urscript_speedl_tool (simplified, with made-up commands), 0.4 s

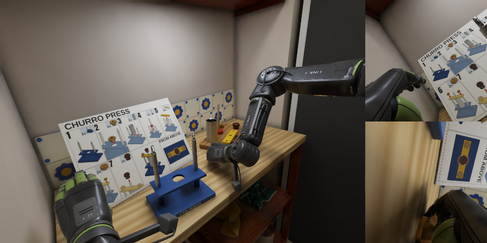R 123 397 635, 30 58 76, -93 0 37, 25, tips 14 18 124, 15 74 125, 6 44 66, -10 40 60, -21 40 54. L -220 276 301, -45 64 63, 37 77 -52, 96, tips 15 12 123, 21 -106 124, 4 -106 125, -13 -107 122, -28 -104 102. Base. Camera 407, -3 32 95, 100 9 0

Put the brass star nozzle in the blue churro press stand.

right: speedl(in_tool([-0.022, -0.001, -0.020, 0.00, 0.04, 0.00]), a=5)
right: rq_move(227)
right: set_thumb([0.000, 0.000, 0.000])
right: set_index([0.000, 0.000, 0.000])
right: set_middle([0.000, 0.003, -0.006])
right: set_ring([0.000, 0.001, -0.003])
right: set_little([-0.001, 0.004, -0.007])
left: speedl(in_tool([0.000, 0.000, 0.000, 0.00, 0.00, 0.00]), a=5)
left: rq_move(0)
left: set_thumb([0.000, 0.000, 0.000])
left: set_index([0.000, 0.000, 0.000])
left: set_middle([0.000, 0.000, 0.000])
left: set_ring([0.000, 0.000, 0.000])
left: set_little([0.000, 0.000, 0.000])
set_base([0.000, 0.000, 0.000])
